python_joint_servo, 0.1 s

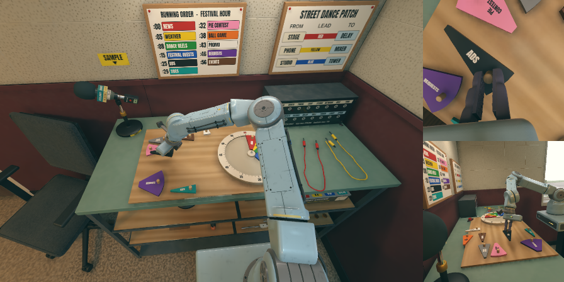R joints 10 66 67 94 115 -51 42, 600 324 92, 25 35 -90, 80 -60 -1, 12. Torso joints 562. Camera 21 177 702, 71 -7 -71, -9 -100 0
arm.servo_j([0.172, 1.152, 1.175, 1.648, 2.008, -0.897, 0.741])
arm.gripper.move(0.012)
torso.move(0.562)

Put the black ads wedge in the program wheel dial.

arm.servo_j([0.280, 1.043, 1.141, 1.819, 1.930, -0.824, 0.945])
arm.gripper.move(0.000)
